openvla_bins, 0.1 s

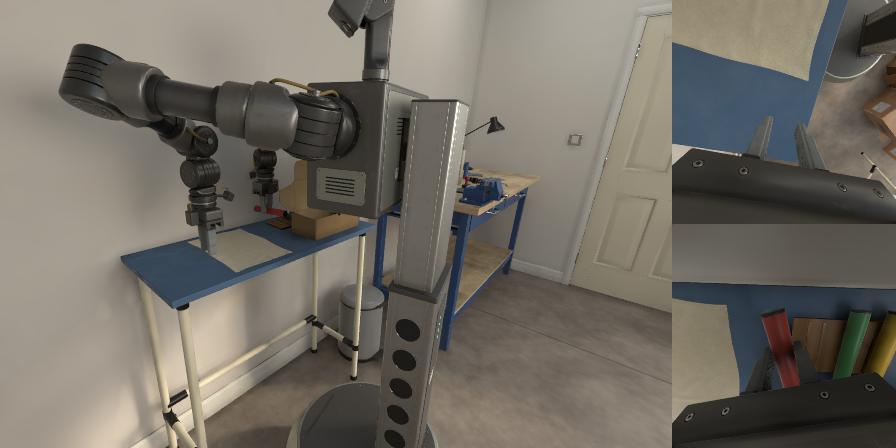R -285 -59 1295, -4 95 31, 45 -27 85, 27. L -351 67 869, -3 95 31, 73 23 -64, 32. Base. Camera 431, 3 -95 -31

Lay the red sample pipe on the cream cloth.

122 130 118 128 114 123 37 128 128 128 128 128 128 74 128 128 128
